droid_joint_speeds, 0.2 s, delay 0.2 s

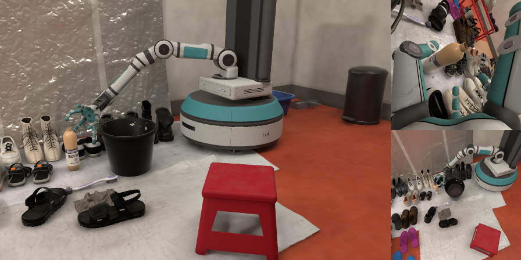R joints 20 74 61 99 52 -41, 869 -86 201, 76 55 -36, 58 -81 -1, 111, tips 0 -64 147, 113 -37 129, 37 51 147, -37 51 147, -113 -37 129. Torso joints 13. Camera 1219 1556 694, -50 -81 -31, -85 53 0

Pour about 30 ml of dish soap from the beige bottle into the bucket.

[-0.07, 0.13, -0.21, -0.01, -0.06, 0.09, 0.31, 0.000, 0.010, -0.001, 0.000, 0.000, 0.000, 0.000, 0.000, 0.000, 0.000, 0.000, 0.000, 0.000, 0.000, 0.000, -0.001]
